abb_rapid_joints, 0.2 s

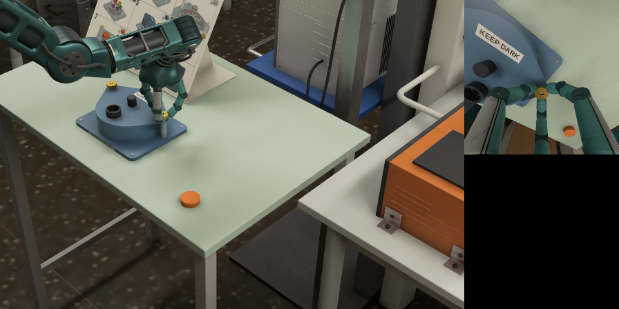R joints -1 35 57 38 -104 75, 540 75 957, 0 0 -100, 37 -93 0, 20, tips 0 -18 152, 16 9 152, -16 9 152. Torso joints 843. Base. Camera -87 -1269 1979, 41 68 -61, 86 -51 1
MoveAbsJ [-1.1,34.7,56.5,38.3,-104.0,74.7], vmax, fine, tool0;
g_MoveTo 20.0;
Set_thumb [0.0,-18.5,151.7];
Set_index [15.5,9.0,151.7];
Set_middle [-16.0,9.2,152.1];
Set_torso [843.2];
Set_base [0.0,0.0,0.0];

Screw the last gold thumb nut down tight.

MoveAbsJ [-0.6,27.8,69.0,39.8,-92.0,98.3], vmax, fine, tool0;
g_MoveTo 5.1;
Set_thumb [0.0,-10.9,148.3];
Set_index [6.2,3.4,146.9];
Set_middle [-4.8,2.9,146.8];
